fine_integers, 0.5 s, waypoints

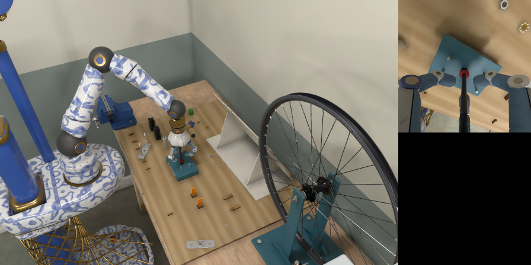R 461 -96 85, 0 0 -100, -1 -100 0, 32, tips 0 -24 132, 20 12 132, -21 12 132. Base. Camera 127 -1099 1140, 29 69 -66, 90 -42 -4
46053,-9627,8503,31377,-79,-77,3168,0,-2410,13233,2050,1182,13189,-2070,1167,13227,0,0,0

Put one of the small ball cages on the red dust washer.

53364,-12654,8729,31209,-2824,-79,3175,0,-2362,13229,2058,1168,13289,-2044,1135,13219,-4,5,0
